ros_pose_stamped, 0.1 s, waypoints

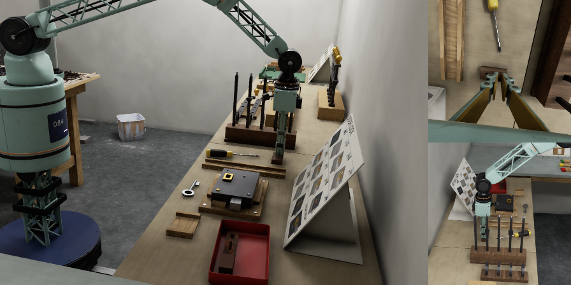R 1025 107 805, 0 0 -100, 0 100 0, 10. Base. Camera 1087 -1349 1362, -20 91 -35, 97 23 4
pose: {position: {x: 1.0245, y: 0.1074, z: 0.8052}, orientation: {x: -0.002, y: 1.000, z: 0.000, w: 0.001}}
gripper: {position: 0.0096}
base: {forward: 0.0000, left: 0.0000, turn_left: 0.000}

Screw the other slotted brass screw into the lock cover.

pose: {position: {x: 1.0172, y: 0.0953, z: 0.8552}, orientation: {x: -0.002, y: 1.000, z: 0.001, w: -0.001}}
gripper: {position: 0.0000}
base: {forward: 0.0001, left: 0.0000, turn_left: -0.001}
